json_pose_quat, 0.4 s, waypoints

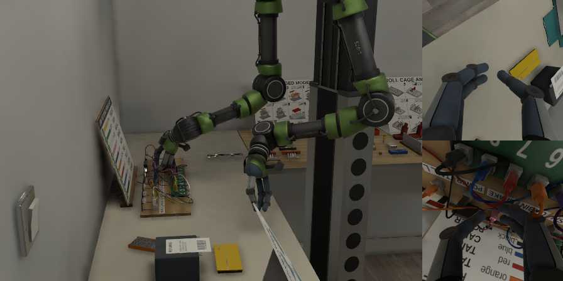R 466 -340 49, 40 -26 -88, -7 95 -32, 22, tips 0 -21 146, 12 17 146, -12 20 147. L 310 240 93, 14 45 -88, 76 52 39, 15, tips 0 17 145, 12 -15 146, -12 -16 147. Base. Camera 927 1528 709, -33 -90 -28, -94 35 -1
{"right": {"position": [0.466, -0.340, 0.049], "rotation": [0.194, -0.067, 0.967, -0.150], "gripper": 0.022, "thumb": [0.000, -0.021, 0.146], "index": [0.012, 0.017, 0.146], "middle": [-0.012, 0.020, 0.147]}, "left": {"position": [0.310, 0.240, 0.093], "rotation": [0.036, -0.429, -0.870, -0.239], "gripper": 0.015, "thumb": [0.000, 0.017, 0.145], "index": [0.012, -0.015, 0.146], "middle": [-0.012, -0.016, 0.147]}, "base": [0.000, 0.000, 0.000]}

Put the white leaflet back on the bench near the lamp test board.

{"right": {"position": [0.451, -0.329, 0.110], "index": [0.012, 0.019, 0.146], "middle": [-0.012, 0.019, 0.146]}, "left": {"index": [0.012, -0.015, 0.147], "middle": [-0.012, -0.015, 0.146]}}
